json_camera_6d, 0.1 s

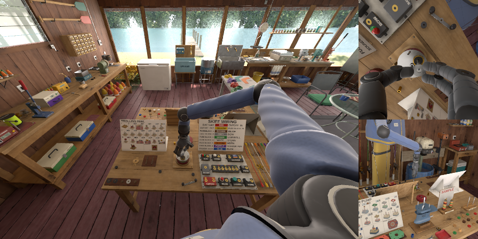R 30 256 935, 0 77 63, -71 44 -55, 17, tips 0 -21 158, 15 18 160, -15 19 160. Base. Camera 938, 0 -77 -63
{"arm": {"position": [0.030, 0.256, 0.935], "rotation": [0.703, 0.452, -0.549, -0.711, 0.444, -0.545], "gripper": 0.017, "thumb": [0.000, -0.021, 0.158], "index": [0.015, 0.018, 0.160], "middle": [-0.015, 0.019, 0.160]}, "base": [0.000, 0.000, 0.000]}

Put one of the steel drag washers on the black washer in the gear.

{"arm": {"position": [0.030, 0.272, 0.948], "rotation": [0.703, 0.452, -0.549, -0.711, 0.445, -0.545], "gripper": 0.002, "thumb": [0.000, -0.019, 0.157], "index": [0.015, 0.018, 0.159], "middle": [-0.015, 0.016, 0.159]}, "base": [0.000, 0.000, 0.000]}
